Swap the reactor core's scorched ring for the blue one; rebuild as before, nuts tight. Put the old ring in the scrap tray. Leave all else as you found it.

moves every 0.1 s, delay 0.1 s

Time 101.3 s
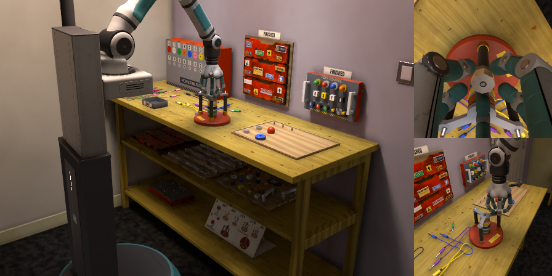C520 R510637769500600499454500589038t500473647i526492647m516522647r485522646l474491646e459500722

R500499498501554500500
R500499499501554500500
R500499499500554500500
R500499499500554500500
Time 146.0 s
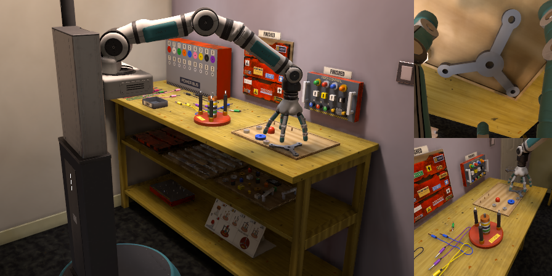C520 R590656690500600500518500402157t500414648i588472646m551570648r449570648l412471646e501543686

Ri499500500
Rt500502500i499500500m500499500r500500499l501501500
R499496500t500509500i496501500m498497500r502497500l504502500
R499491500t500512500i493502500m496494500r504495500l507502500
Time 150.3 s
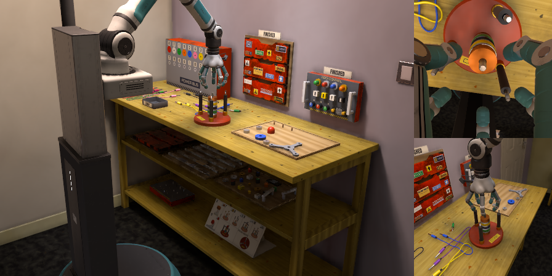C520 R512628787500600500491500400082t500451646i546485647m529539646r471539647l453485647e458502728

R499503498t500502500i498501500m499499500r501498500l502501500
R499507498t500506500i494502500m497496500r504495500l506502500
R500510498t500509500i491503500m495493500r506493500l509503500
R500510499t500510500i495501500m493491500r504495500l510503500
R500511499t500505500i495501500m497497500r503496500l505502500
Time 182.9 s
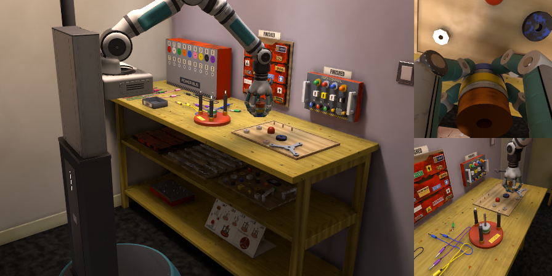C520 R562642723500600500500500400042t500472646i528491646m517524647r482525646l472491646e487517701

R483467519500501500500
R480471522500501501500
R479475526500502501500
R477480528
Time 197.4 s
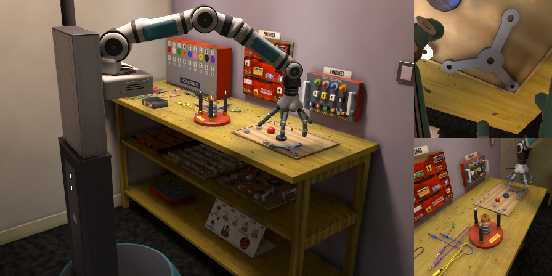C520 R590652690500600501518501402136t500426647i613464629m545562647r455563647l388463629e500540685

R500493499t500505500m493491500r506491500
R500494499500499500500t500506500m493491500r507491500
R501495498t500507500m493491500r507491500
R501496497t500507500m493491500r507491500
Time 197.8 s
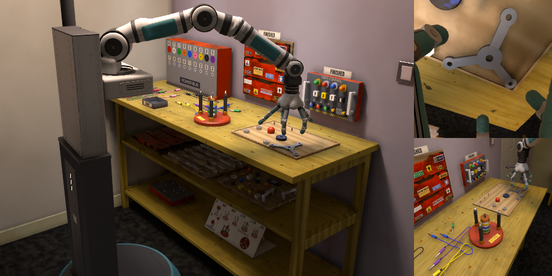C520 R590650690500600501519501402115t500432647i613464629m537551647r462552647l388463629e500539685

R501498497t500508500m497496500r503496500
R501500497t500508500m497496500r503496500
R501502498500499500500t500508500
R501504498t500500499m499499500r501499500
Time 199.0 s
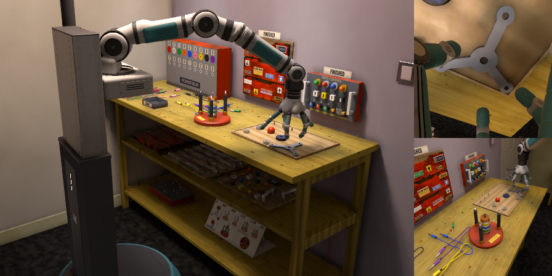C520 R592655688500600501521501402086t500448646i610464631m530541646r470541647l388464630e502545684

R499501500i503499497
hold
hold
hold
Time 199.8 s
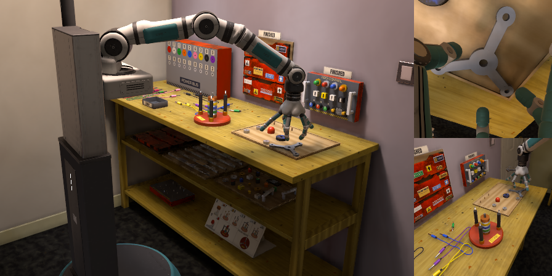C520 R592657688500600501521501402081t500452646i611464631m529540647r471539647l387463629e502546684

R499516500t500511491m493491491r507492491
R499519499t500504499i502499498m498497500r502497500l501500501
R499520499t500499500m500500499r500500499l500500501
R499517500t500501497m499498497r501499497
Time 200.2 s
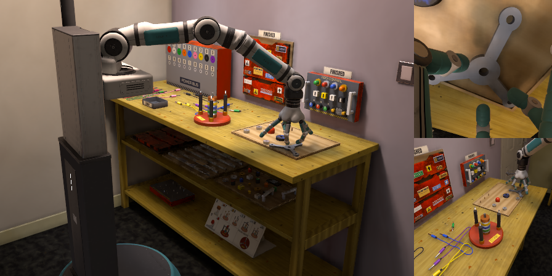C520 R592665687500600501521501402061t500462642i611464631m523532642r477531642l388463629e503551684

R499513500t500502498m499498498r501499498
R498510500t500505498i499500501m498497499r502497499l504501503
R499508500t500501499i502499498m500501500r499500500l500500499
R499507500t500501499i501500499m499499499r501498499l500500499
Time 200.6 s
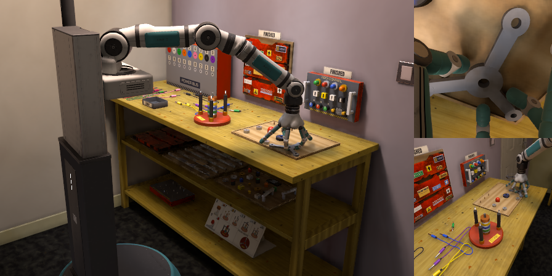C520 R592671687500600501521501402056t500465639i611464631m522529640r479529639l390464631e504556684

R499506500500499500500t500503499i499501501m498497498r502497498l503501502
R499504500t500499500i501500499m501501500r500501500l498499499
Rt500501499i500500499m500499500r501500500l498499499
Rt500497500i502499498m501501499r499502499
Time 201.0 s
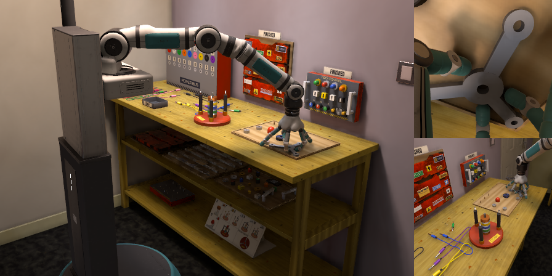C520 R592673687500600501522501402053t500466638i611464631m520528638r480528638l388464630e504559684

Rt500498500
Rt500498500m501502499
Rt500500498m500500498r500499498
Rt500504496m498497496r503496496
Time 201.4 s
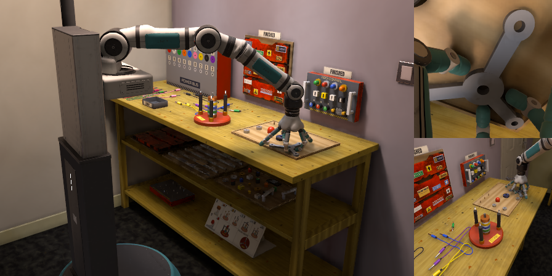C520 R592673687500600501522501402055t500465637i613463629m521529637r479529637l387463629e504559684

Rm497496496r503496496
R499499500m497496497r503496497
Rt500501499m497496499r502497499
Rm497496500r503496500
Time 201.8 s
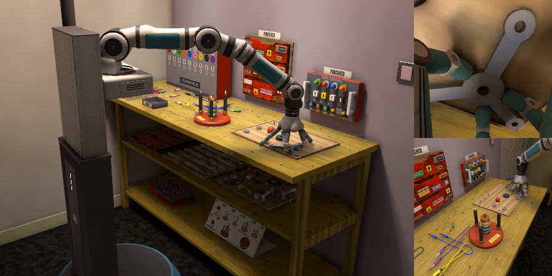C520 R592673687500600501522501402046t500469633i613463629m518525633r482525633l387463629e504559684

Rt500502500m497496500r503496500
Rt500503500m497496500r503496500
Rt500498500m499499499r501499499
Rt500500499i498500501m498498498r502498498l501501501
Rt500503498i496501504m497497497r503497497l504502504
Rt500506497i494502505m497496497r503496497l506502505
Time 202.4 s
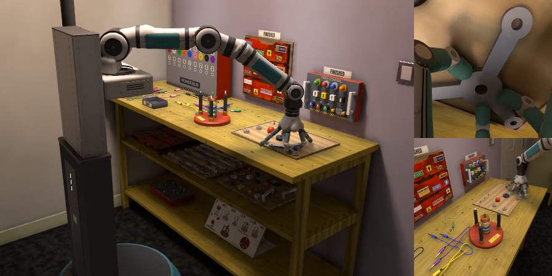C520 R592673687500600501522501402040t500468633i612463629m516521633r484521633l388463630e504559684

Ri494502505l506502505
Ri492503506l506502505
Ri495502504l506502505
Ri498501502l506502504
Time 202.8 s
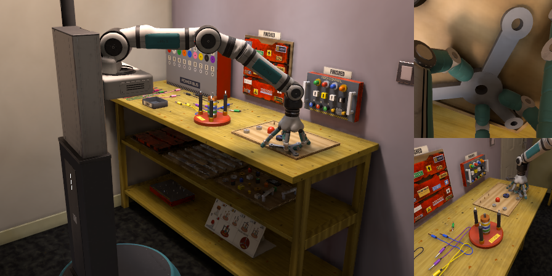C520 R592673687500600501522501402039t500470632i603466638m516521632r484520632l394466635e504560684

R498500500l506502504
Ri499500501r504497498l506502504
R498499500l507502504
R498494500
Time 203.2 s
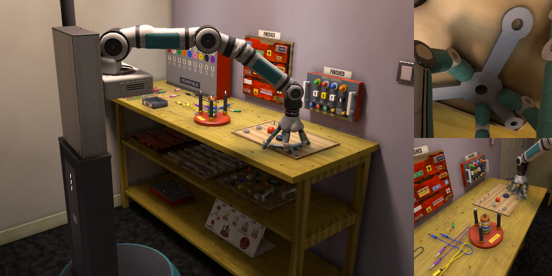C520 R592674687500600501522501402038t500470632i602467638m516521632r484520632l401468640e504559684

R499489500
R499483500l503501502
R499480500l504501502
R499476500499501500500
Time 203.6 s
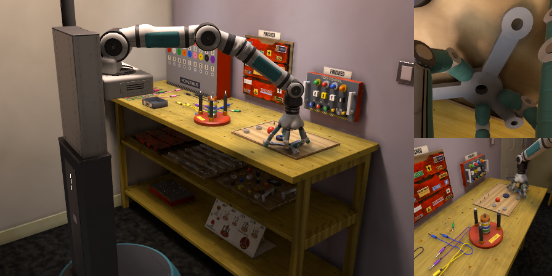C520 R592670687500600501522501402038t500470632i599468641m516521632r485520632l407470644e504556684

R498471501l501500500
R496462503500502500500l501500500
R494453505500503500500
R491448510500503500500
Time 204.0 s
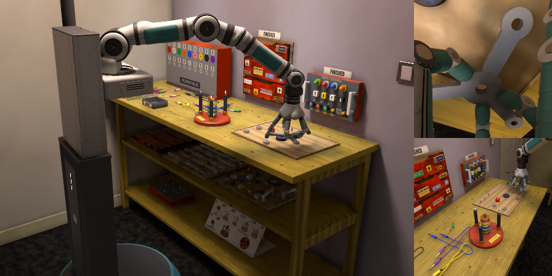C520 R592658688500600500520500402038t500470632i599468641m516521632r485520632l410471645e502546685

R486448515500503500500
R481452522500504500500
R477456527500504501500
R473463532500504501500
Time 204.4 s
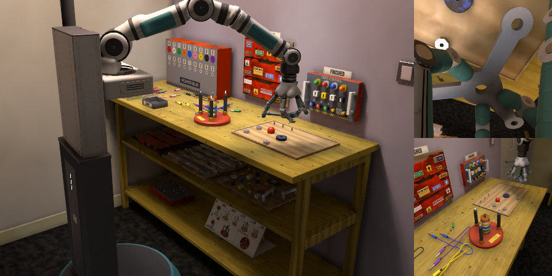C520 R587637694501600500515500401038t500470632i599468641m516521632r485520632l411471645e495527687

R469470536500504500500
R466478540500504500500
R466483541500503501500
R465489542501503501500
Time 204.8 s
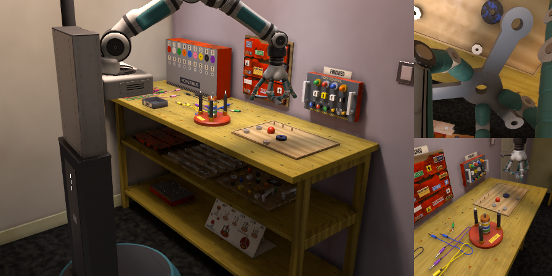C520 R574624709501600500509500400038t500470632i599468641m516521632r485520632l411471645e485512694

R464494542501503500500
R464497542500503500500
R464498542500503501500
R464499543500503501500
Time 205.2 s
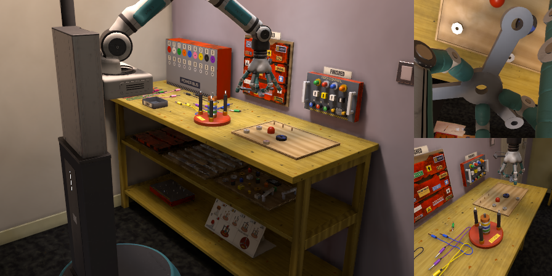C520 R560621728501600500505500400038t500470632i599468641m516521632r485520632l411471645e477504701

R464499543501503500500
R464499542501503500500
R464498541
R464499542500502501500
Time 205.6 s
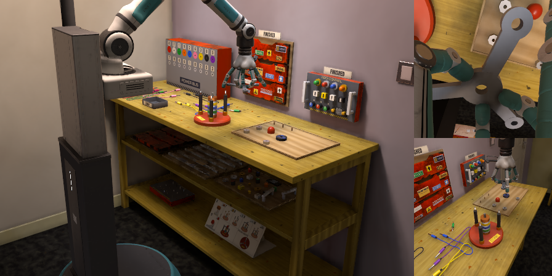C520 R545621747500600500500500400038t500470632i599468641m516521632r485520632l411471645e469500709

R465499542500503500500
R465500542501503500500m496497499
R464501542501503500500
R465502541500503501500
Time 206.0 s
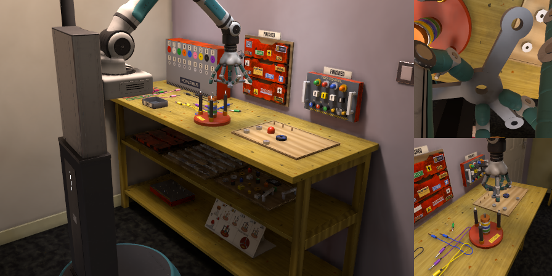C520 R530621765501600500496500400038t500470632i599468641m516521632r485520632l411471645e463499716

R466502540500503501500
R471504534501503500500
R477505526501502500500
R485506515
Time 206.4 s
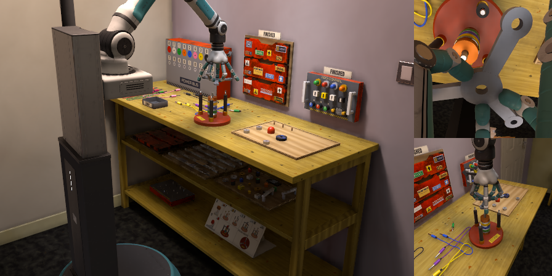C520 R516623783500600499492500400038t500470632i599468641m516521633r484520633l411471645e457500724

R493506507
R498504501
hold
hold
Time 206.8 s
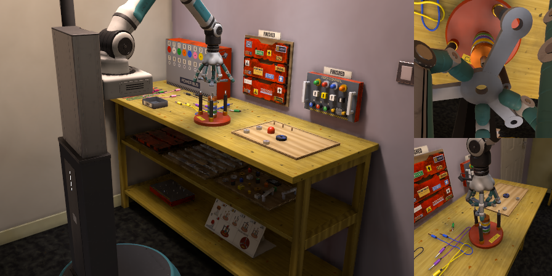C520 R512626787500600500491500400038t500470632i599468641m516521633r484520633l411471645e457501727

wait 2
R500499498
R501499497
Rm496496497r505498498
hold
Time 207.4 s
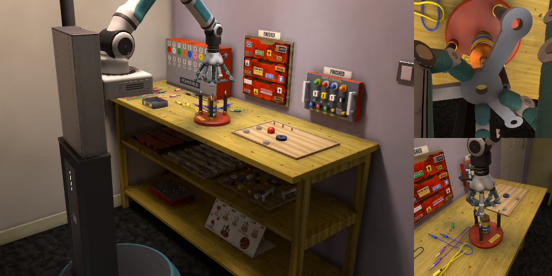C520 R512626787500600500491500400038t500470632i599468641m516521633r484520633l411471645e457501727

hold
R499503498500501500500
R500509497
R500517497
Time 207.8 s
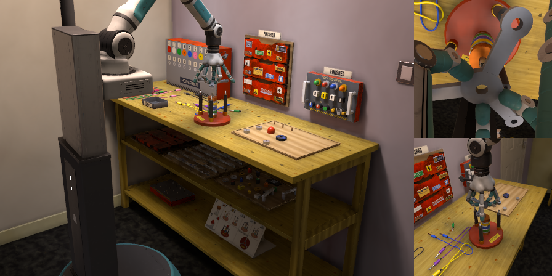C520 R512627787500600500490500400038t500470632i599468641m516521633r485521633l411471645e457501727

R500520497
R500517497
R500511497
R500508498
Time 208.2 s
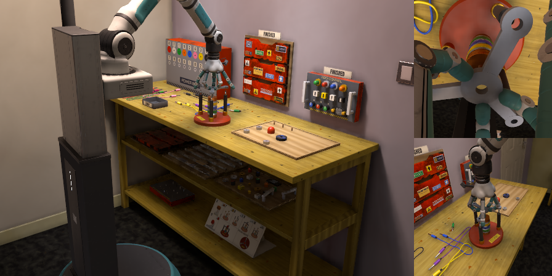C520 R512635786500600500490500400038t500470632i599468641m516521633r485521633l411471645e460505729

R500506498
R500505499
R499505499
hold
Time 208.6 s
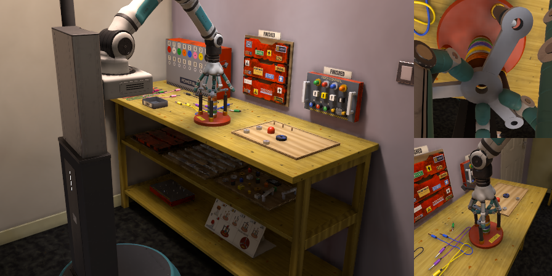C520 R512638786500600500490500400038t500470632i599468641m516521633r485521633l411471645e461506730

R500501498
hold
hold
R500494498
R500490498
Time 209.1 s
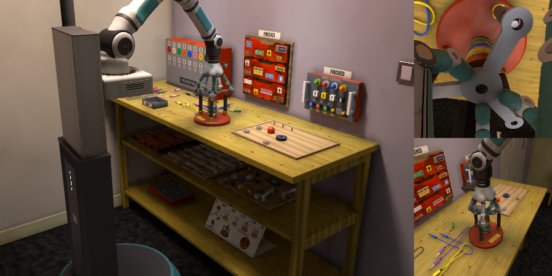C520 R512638786500600500490500400038t500470632i599468641m516521633r485521633l411471645e461507731

R500486498
R499486499
R499486499
R499489499
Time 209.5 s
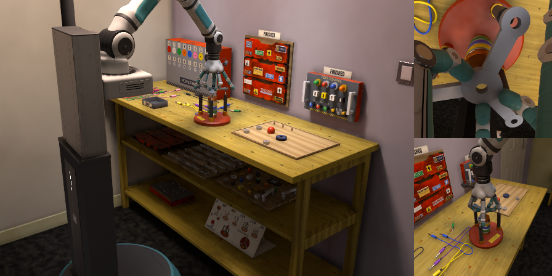C520 R512634786500600500490500400038t500470632i599468641m516521633r485521633l411471645e459505729

R500493499
hold
hold
hold
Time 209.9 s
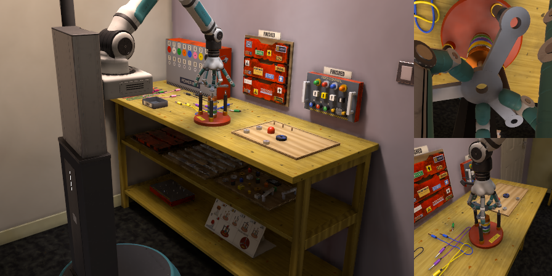C520 R512631786500600500490500400038t500470632i599468641m516521633r485521633l411471645e459503728

R499503499500501500500
R499507499
R499509499
R499507499
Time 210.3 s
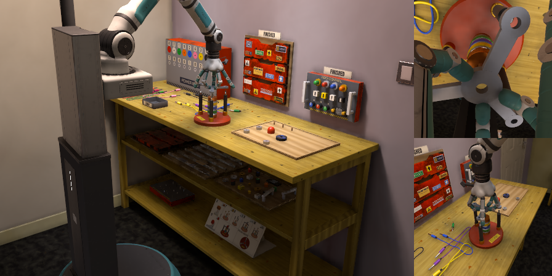C520 R512633786500600500490500401038t500470632i599468641m516521633r485521633l411471645e459504729

R499506499
R500506499
R500506499
R500505498
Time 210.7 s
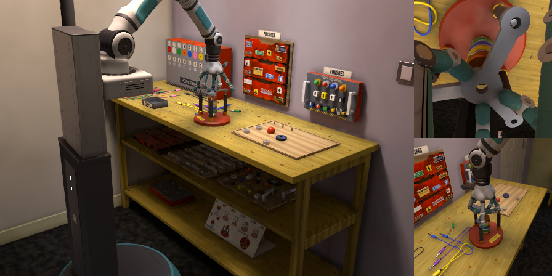C520 R512637787500600500490500401038t500470632i599468641m516521633r485521633l411471645e460506730

hold
hold
R500499499
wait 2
R499502498
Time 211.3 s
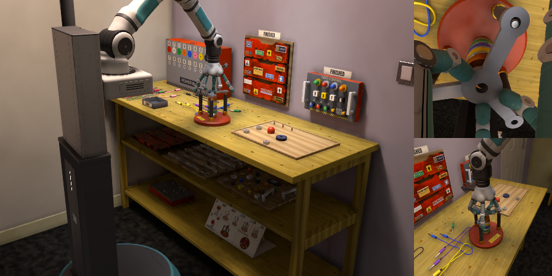C520 R512638787500600500490500401038t500471632i599468641m516521633r485521633l411471645e461507731

R499505498t500503499m496496497r505497497
R499506499
R500506499
R500506499t500503498
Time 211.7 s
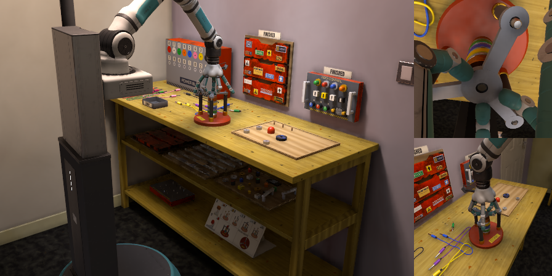C520 R512640786500600500490500401038t500470633i599468641m516521633r485520633l411471645e461508731

R500506498
Rr504498497
hold
hold
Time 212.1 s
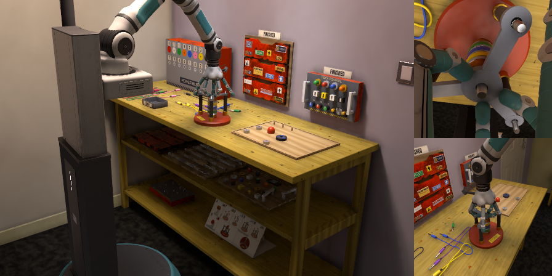C520 R512643786500600500490500401038t500470632i599468641m516521633r485520633l411471645e462509732

Rt500502499i501500500m498498498r502499498
Rt500500501m500499500r500500501
R500498499t500499501m500501500r500501500
R500497499m501501500r499501500
R499493499t500499501i499500501r499502500
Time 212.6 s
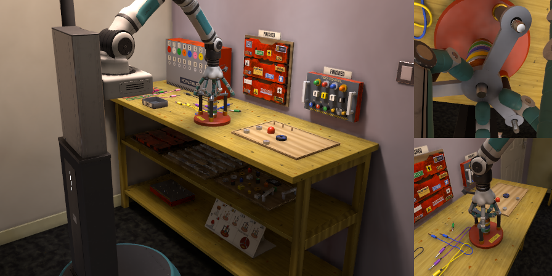C520 R512642786500600500490500401038t500470633i599468640m516521633r485520633l411471645e462509732

R499488499t500497503i503499498m503504500r497504500l494498497
R499481498t500493507i508497494m505508505r494508505l487496492
R500476498t500491510i509497492m506510509r493510509l487496492
R500478498t500491509m505509509r494509509l487496491
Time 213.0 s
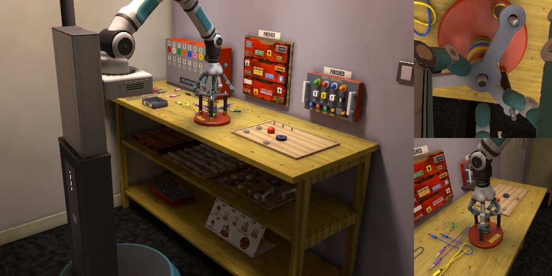C520 R512637787500600500490500401051t500465639i603466637m520526635r481526635l403468641e461507731

R500483499t500495505i507498494m503505506r496505506l490497493
R500491499t500499501l492498494
Rt500501498i507498494l494498495
Rt500502497
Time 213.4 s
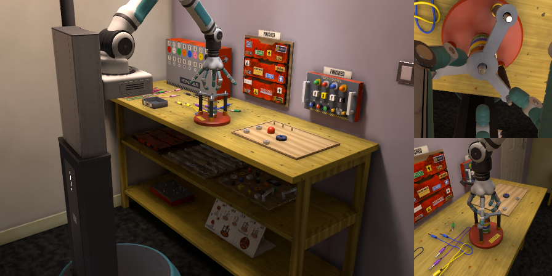C520 R512631787500600500490500401066t500459645i610464632m524533643r476533643l391465632e459504728

Rt500500498
Rt500499500r500501500
Rt500492504i497501503m504505503r496506503l503501503
Rt500477507i488504509m513518506r487518506l511504509
Rt500463505i479507514m521529505r478531505l521507514
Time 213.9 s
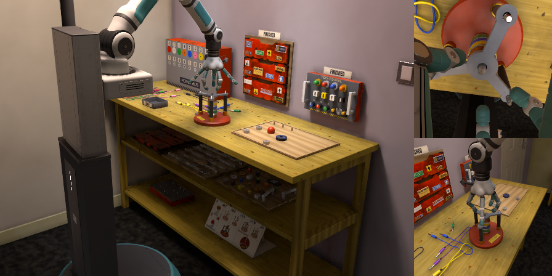C520 R512631787500600500490500401074t500454646i611464631m526536645r473536645l389464631e459504728

Rt500461499i477507513m523532500r477532500l523507513
Rt500474497i484505508m517523497r484523497l516505508
Rt500486497r492511497
Ri497501502l503501502
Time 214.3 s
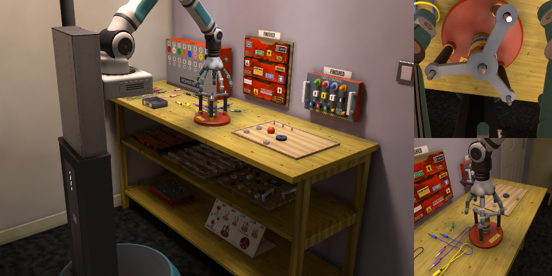C520 R512631787500600500490500401158t500412647i587471645m551570648r449571647l413471645e459504728

hold
Rt500507500i497501501m499499500r501499500l503501501
R501497497501498500500t500512500i494502500m497496500r503496500l506502500
R502495495501496500500t500512500i491503500m495493500r505493500l509503500
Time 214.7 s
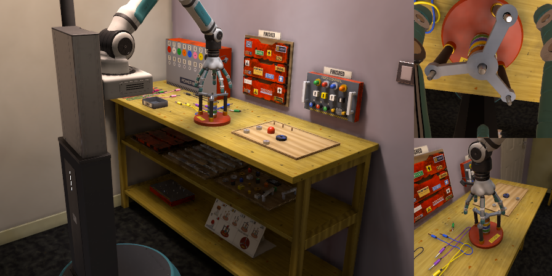C520 R512631786500600500490500401158t500413647i584472647m552571647r448571647l416472647e459504728

R506494490500493500500t500509500i490503500m494492500r506492500l510503500
R511494485500489500500t500506500i490503500m494492500r506492500l510503500
R516494478500485500500t500505500i490503500m494492500r506492500l510503500
R521495473500483500500t500504500i490504500m494491500r506491500l510504500
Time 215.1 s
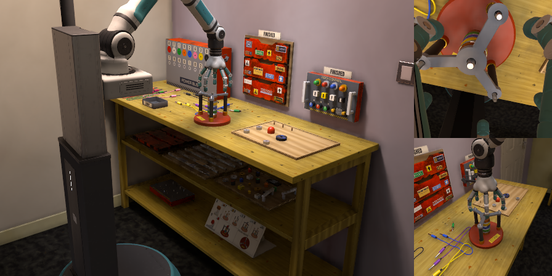C520 R516629782500600500503500400135t500425647i572476647m544561647r456561647l428476647e459502726

R524496469500480500500t500505500i490504500m494491500r506491500l510504500
R527496466500478500500t500506500i490504500m494491500r506491500l510504500
R528497464500478499500t500507500i490503500m494491500r506491500l510503500
R528498464500478499500t500508500i489503500m493491500r507491500l511503500
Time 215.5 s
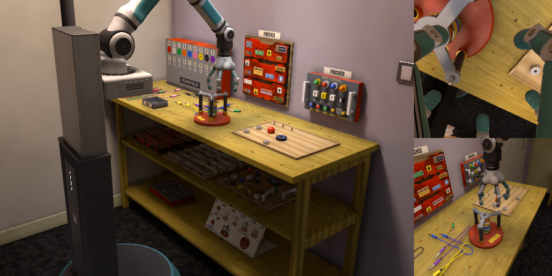C520 R526628769500600500532500405113t500432647i560481647m537551647r463551647l440481647e463501720

R528498464500478500500t500508500i489503500m493491500r507491500l511503500
R528498464500478500500t500508500i489504500m493491500r507491500l511504500
R528499464500478500500t500508500i489504500m493491500r507491500l511504500
R527499463499478500500t500509500i495502500m497496500r504495500l505502500
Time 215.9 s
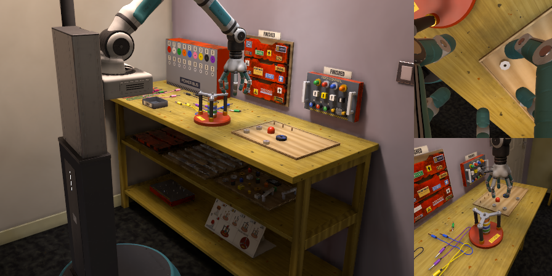C520 R538627754500600501561501421089t500442647i547485647m529540647r471540647l453485647e468502714

R528499464499478500500t500510500i495502500m497495500r503495500l505502500
R528499464500478499500t500510500i496501500m497496500r503496500l504501500
R528500464500478499500t500506500
R528499464500478500500t500506500
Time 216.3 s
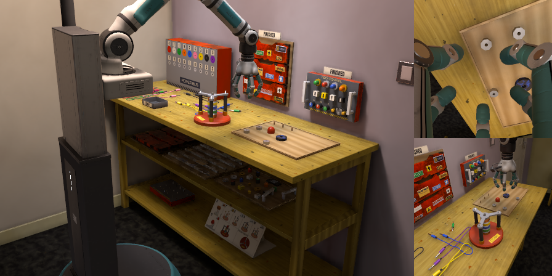C520 R550627739500600500583500445071t500454647i540487647m525534647r475534647l459487647e474504707

R527499464500478500500t500504499i495501499m497496499r503496499l505501499
R527500464500478500500i499500500m500500499r500500499l501500500
R527501465500478499500t500501500r499501500
R528503465500477499500
